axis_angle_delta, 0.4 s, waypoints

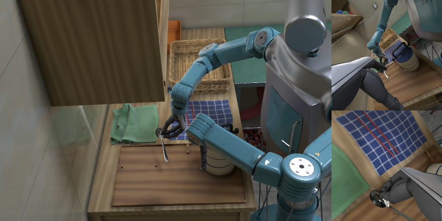R 479 -310 74, 75 -14 -65, -64 13 -76, 0, tips 16 40 124, 21 51 125, 5 52 125. L 460 36 274, 0 0 -100, 17 98 0, 96, tips 15 12 123, 21 -104 125, 4 -106 125. Base. Camera 805 916 1221, -21 -75 -63, -94 32 -7

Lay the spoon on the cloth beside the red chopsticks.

right position: -4.6 -2.0 0.0; rotation: -0.01 0.00 -1.00 24.7; thumb: 0.3 1.4 -0.5; index: -0.1 -0.9 -0.4; middle: 0.0 -0.5 -0.3
left position: 0.0 0.0 0.0; thumb: 0.0 0.0 0.0; index: 0.0 -0.1 0.0; middle: 0.0 0.1 0.0
base: 0.0 0.0 0.0
